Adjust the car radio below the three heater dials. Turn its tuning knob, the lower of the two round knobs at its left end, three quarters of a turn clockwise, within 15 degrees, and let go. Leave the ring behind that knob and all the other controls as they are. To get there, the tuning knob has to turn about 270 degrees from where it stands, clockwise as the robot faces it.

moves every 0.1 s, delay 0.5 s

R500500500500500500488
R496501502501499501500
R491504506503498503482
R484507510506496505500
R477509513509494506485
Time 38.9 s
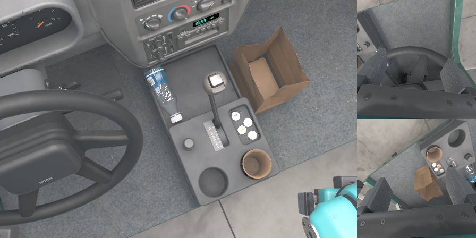C580 R576694241500600500400500502094 L438680222500600500400500501094

R470510516511492507500
R466512519512492509485
R463514520513491509500
R460515520514491509484
R458514521515492509500
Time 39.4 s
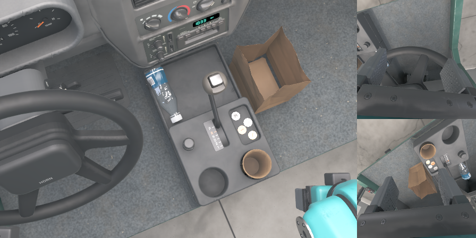C580 R569696245493599509400494495061 L438680222500600500400500501094

R457515522516492509484
R458516522516493508500
R458516523516494507500
R458516525516495507500
R459516527517496507500
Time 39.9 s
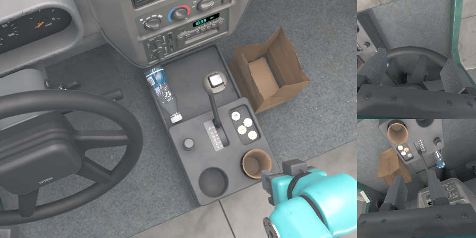C580 R548704257475592531404482476034 L438679222500600500400500501094

R461515529518497505500
R463516531518499505500
R467516534518500504500
R470514535519501503500
R474514536519503503500
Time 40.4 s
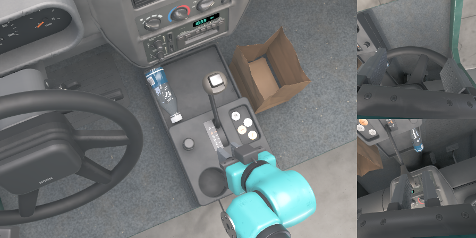C580 R526713271460575553410480460022 L438679222500600500400500501094

R478514536518505502500
R483513534517505501500
R487510530515505501500
R492508524512505501500
R494506518509504500500
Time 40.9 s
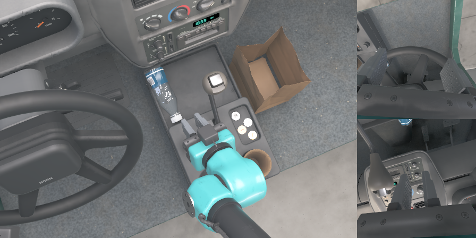C580 R509720290457551575411490455022 L438679222500600500400500501094

R497504511506502500500
hold
R500500501
hold
hold
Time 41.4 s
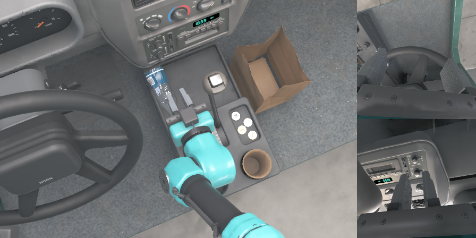C580 R502726305463530588408499462022 L438679222500600500400500501094

R499501506
R496501515
R493502524501500500500
R490504530
R489507531
R489507529
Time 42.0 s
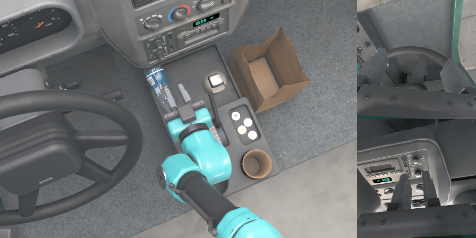C580 R502726306464528589407500462022 L438679222500600500400500501094

R491506523
R493505516
R496503511
R497503507
R498501504
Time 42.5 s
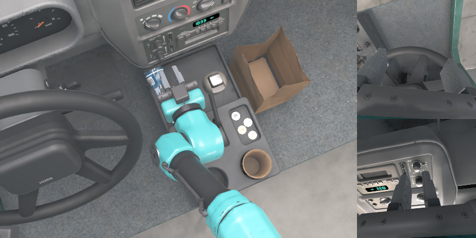C580 R497728321464527589407500462022 L438680222500600500400500501094

hold
R500500500
R500500500500500500487
R500500500
hold
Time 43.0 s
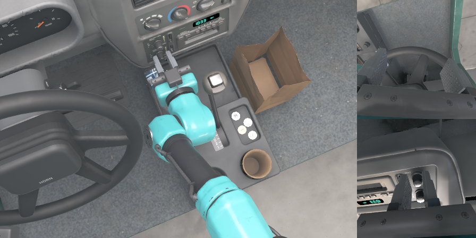C580 R495731328464527589407500462022 L438680222500600500400500501094

hold
hold
hold
R501500500495504511500
R501500500490507523500
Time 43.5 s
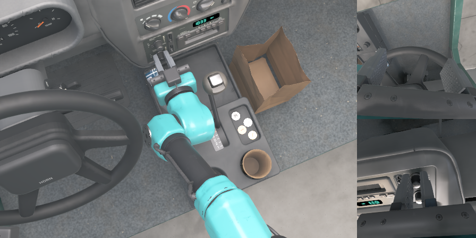C580 R494730328464527589407500462016 L438680222500600500400500501094

R501500500486510533500
R501500500483513541500
R501500500481514544500
R501500500480514546500
R501500500481514546500
R501500500481515546500
